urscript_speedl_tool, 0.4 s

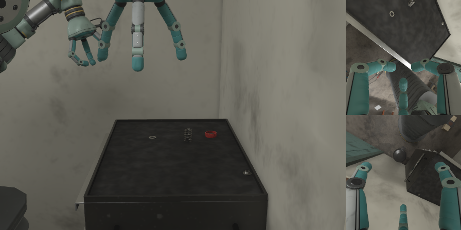R -55 90 692, 0 100 0, -2 0 100, 142, tips 0 -82 147, 71 41 147, -71 41 147. L -249 189 1262, 34 92 -17, 90 -37 -22, 36, tips 0 26 133, 23 -13 132, -23 -13 132. Camera 474, 0 27 96, 100 0 0

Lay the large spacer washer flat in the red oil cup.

speedl(in_tool([0.000, 0.000, 0.000, 0.00, 0.00, 0.00]), a=5) # right
rq_move(0) # right
set_thumb([0.000, 0.000, 0.000]) # right
set_index([0.000, 0.000, 0.000]) # right
set_middle([0.000, 0.000, 0.000]) # right
speedl(in_tool([0.149, -0.057, 0.212, 0.08, -0.13, -0.96]), a=5) # left
rq_move(190) # left
set_thumb([0.000, 0.000, 0.000]) # left
set_index([0.000, 0.000, 0.000]) # left
set_middle([0.000, 0.000, 0.000]) # left
